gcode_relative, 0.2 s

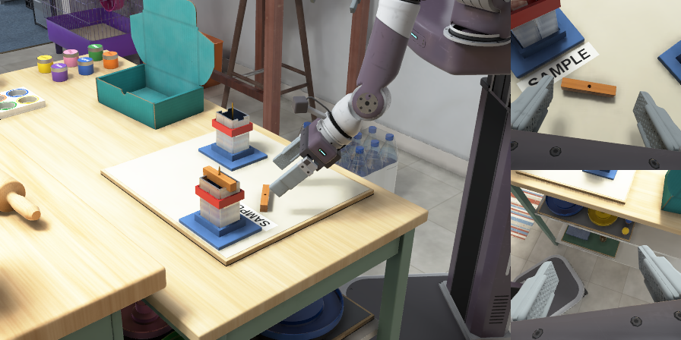R 272 -214 1076, 39 56 -73, 88 -45 13, 94. L 457 325 891, 69 -12 -71, -16 -99 1, 94. Base. Camera 605 1478 1532, -8 -87 -48, -100 8 1

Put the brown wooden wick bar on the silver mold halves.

T2 G91 G1 X1.6 Y0.1 Z0.1
